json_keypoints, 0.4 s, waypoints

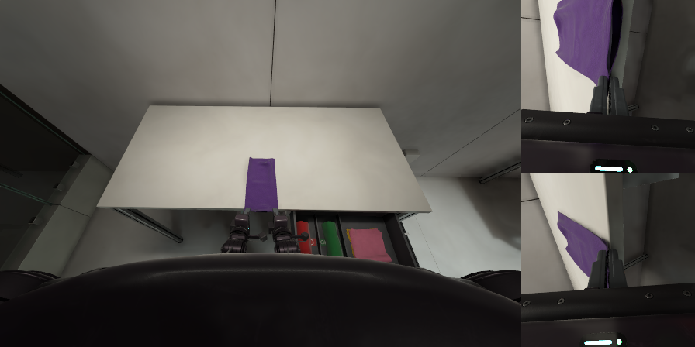R 390 -63 894, 84 11 -53, -53 1 -85, 3. L 393 56 893, 84 -14 -53, -53 1 -85, 3. Base. Head 0 58. Camera 121 0 1641, 53 0 -85, 0 -100 0
{"right": {"points": [289.1, -75.6, 956.9, 396.3, -62.9, 903.4, 384.4, -62.8, 884.2]}, "left": {"points": [291.9, 72.8, 956.4, 386.6, 55.8, 883.7, 398.5, 55.6, 902.9]}, "base": [0.0, 0.0, 0.000], "head": [0.000, 1.013]}

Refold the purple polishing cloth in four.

{"right": {"points": [348.1, -75.5, 1113.5, 431.3, -63.0, 1027.2, 413.0, -62.5, 1012.7]}, "left": {"points": [352.2, 72.3, 1114.2, 416.2, 56.3, 1013.3, 434.4, 56.0, 1027.6]}, "base": [0.1, 0.1, 0.000], "head": [0.000, 1.012]}
